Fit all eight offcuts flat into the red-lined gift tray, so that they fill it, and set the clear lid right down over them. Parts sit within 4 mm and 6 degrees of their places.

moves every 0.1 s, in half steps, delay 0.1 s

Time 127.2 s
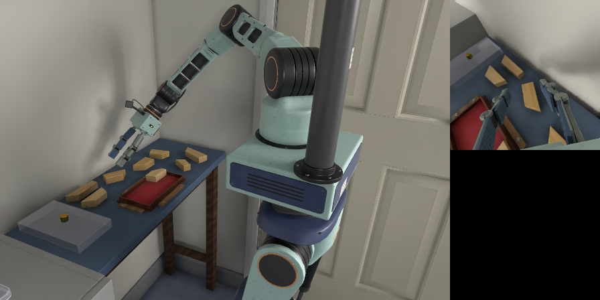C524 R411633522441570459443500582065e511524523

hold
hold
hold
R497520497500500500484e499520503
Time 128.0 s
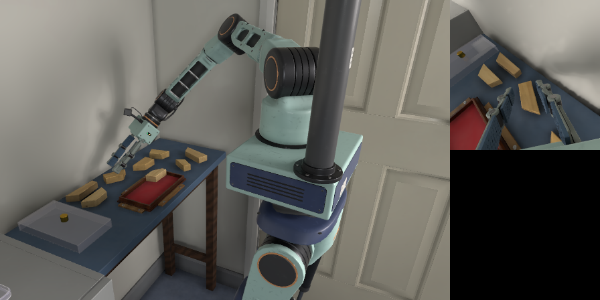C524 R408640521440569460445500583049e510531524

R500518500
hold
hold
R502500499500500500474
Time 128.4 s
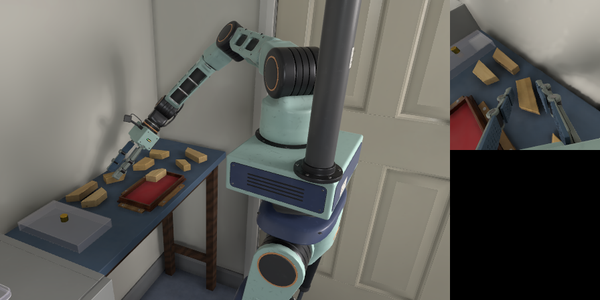C524 R408645521440569460445499583049e509535524

hold
hold
hold
hold
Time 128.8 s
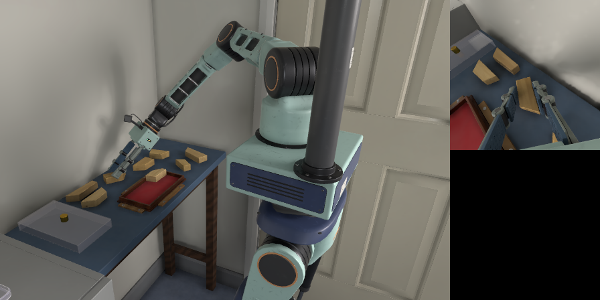C524 R408645521440569460445499583033e509535524

hold
hold
hold
R505478496500498500500
R510456489500492500500
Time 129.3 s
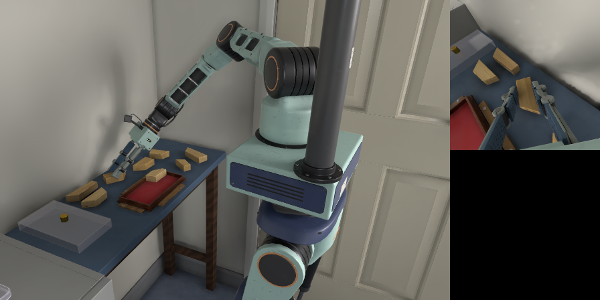C524 R408645521440569460445499583033e509535524

R525446472502482499500
R541452454500472500500
R555462436497462499500
R563480431497456499500
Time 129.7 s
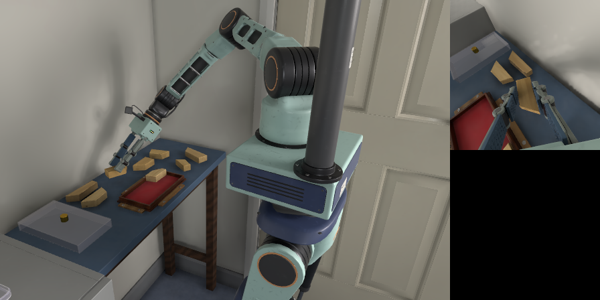C524 R414634514445570454435499576033e512525524

R561498430499456498500
R555510436500460500500
R544520450500468500500e492516501
R532526464499476498500
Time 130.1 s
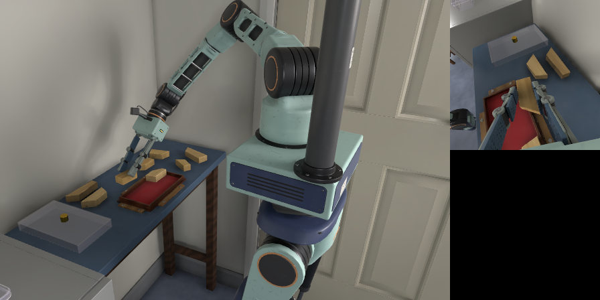C524 R427633500462570439415499552033e512521523

R517524479499486498500
R507520490500494500500
R503512497500498500500
hold
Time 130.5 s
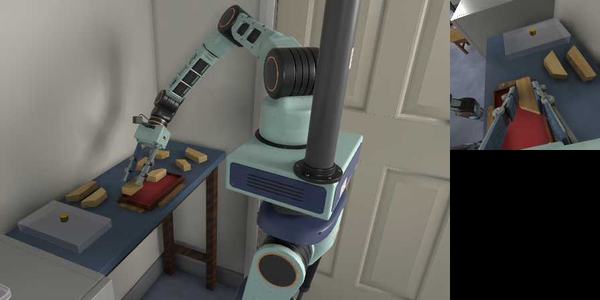C524 R431638494470570435409499542033e510525523

hold
hold
R498500501
R498504501
R498508501
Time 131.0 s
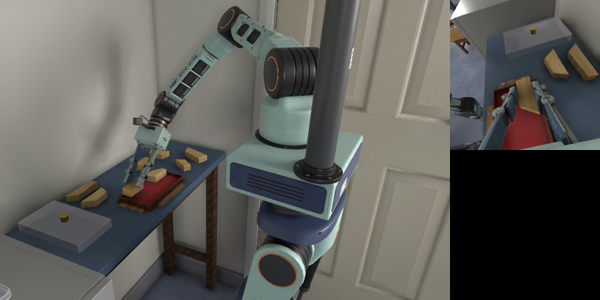C524 R431638494470570435409499541033e510525523

R499508503
R499508503
R500508500501500502500
R499508498
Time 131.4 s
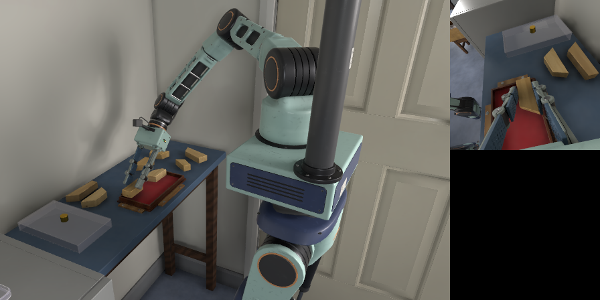C524 R431640495470570435409500541033e509527523

R497508499
R493508499
R492508497
R497506497
